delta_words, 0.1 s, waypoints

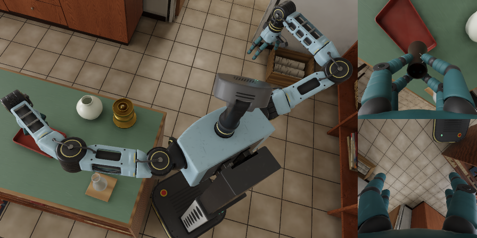R 486 938 861, 0 100 0, -86 0 -51, 112, tips 19 -66 131, 19 66 131, -19 66 131, -19 -66 131. L -488 1103 489, 1 100 0, 86 -1 51, 14, tips 19 15 130, 19 -15 131, -19 -10 130, -19 9 130. Base. Camera 1287, 9 89 45, 99 -10 0

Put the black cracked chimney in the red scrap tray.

R right 1 L left 1 down 5 tipaway 0 close 14t499489496i501520491m501512495r501488495 B500500499
